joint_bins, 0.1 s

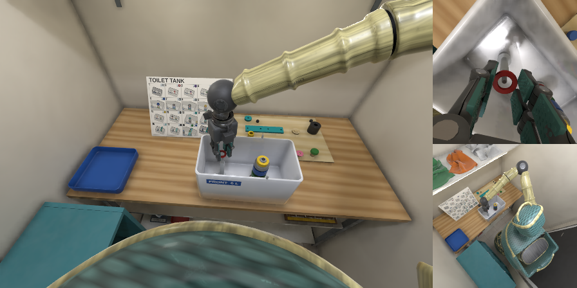R joints 122 14 62 121 110 60 55, 521 105 199, 0 -1 -100, 63 -77 1, 30. Torso joints 677. Base. Camera 126 20 703, 63 17 -75, 26 -97 0

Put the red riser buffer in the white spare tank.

127 128 127 128 126 127 129 47 128 128 128 128
